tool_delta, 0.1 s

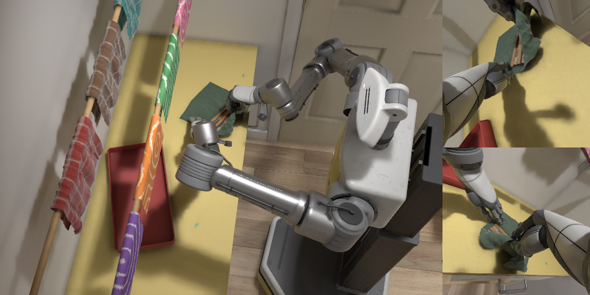R 55 1600 1008, -12 99 6, -88 -13 46, 0, tips 19 51 131, 26 61 135, 6 56 134, -11 55 132. L -80 1672 902, -22 96 -17, 1 -17 -98, 40, tips 30 -105 101, 29 -156 104, 5 -165 110, -19 -156 105. Base. Camera 2441, 0 88 47, 100 0 0

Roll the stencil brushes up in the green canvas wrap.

R500500500500500500501t502520490i496483493m500495498 L500500502500500500499t500500500i500499499m500500501
